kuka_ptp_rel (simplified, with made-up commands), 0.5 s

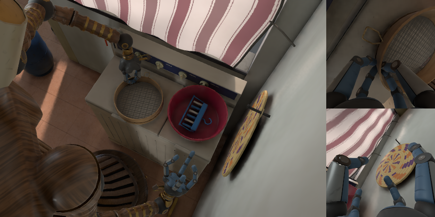R joints -11 -21 22 70 -13 88 126, 441 -310 230, 69 21 69, 40 -91 -13, 68, tips 0 -60 179, 110 0 179, 0 27 179, -110 0 179. L joints 64 64 -126 89 -100 54 -36, 527 299 38, -11 -28 -95, 40 -89 21, 6, tips 0 3 176, 22 -6 177, 2 -22 178, -13 -3 174. Torso joints 667. Camera 203 -456 1532, 22 31 -92, 81 -59 0

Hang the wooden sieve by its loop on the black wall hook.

R: PTP_REL {A1 -0.01, A2 0.05, A3 0.04, A4 -0.17, A5 -0.01, A6 0.14, A7 -0.01}
L: PTP_REL {A1 0.81, A2 0.38, A3 0.66, A4 1.51, A5 -0.51, A6 1.10, A7 0.64}
L: GRIP(0.0)
